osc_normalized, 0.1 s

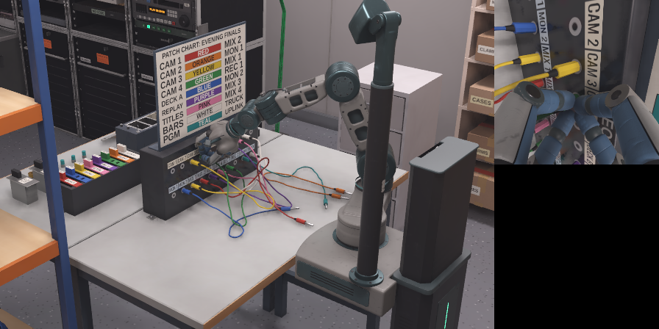R 626 31 1030, 73 1 -69, 49 -70 51, 6, tips 0 -15 155, 8 0 153, 0 10 153, -15 0 155. Base. Camera -864 1605 2016, 58 -69 -43, -77 -64 0

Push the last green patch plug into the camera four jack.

[-0.032, 0.001, 0.050, 0.000, 0.000, 0.000, 0.73, 0.000, -0.032, 0.010, 0.043, 0.000, 0.013, 0.000, 0.040, 0.017, -0.042, 0.000, 0.016, 0.000, 0.000, 0.000]
